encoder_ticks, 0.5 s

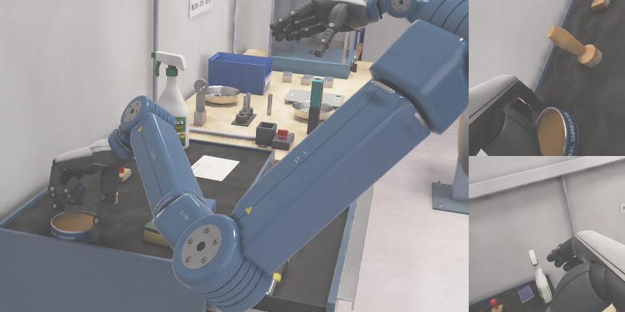R joints 56 37 -50 98 -105 41 -133, 829 -7 1301, -3 81 -58, 97 17 19, 136, tips 21 -15 175, 30 148 177, 6 149 178, -18 150 173, -40 147 146. L joints 9 45 -5 102 7 -82 26, 667 640 986, -15 37 -91, -91 -41 -2, 63, tips 21 -8 177, 21 -121 178, 9 -62 102, -14 -57 91, -30 -56 82. Torso joints 572. Camera -553 1012 1631, 79 -49 -36, -50 -86 5
2690,2472,1483,3157,853,2509,535,136,21,-15,175,30,148,177,6,149,178,-18,150,173,-40,147,146,2145,2556,1991,3209,2132,1111,2349,63,21,-8,177,21,-121,178,9,-62,102,-14,-57,91,-30,-56,82,572

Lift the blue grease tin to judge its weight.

2690,2473,1483,3158,853,2509,535,136,21,-15,175,30,148,177,6,149,178,-18,150,173,-40,147,146,2151,2561,1996,3221,2140,1094,2343,48,22,-36,175,23,-94,176,9,-62,93,-14,-58,83,-30,-58,75,573
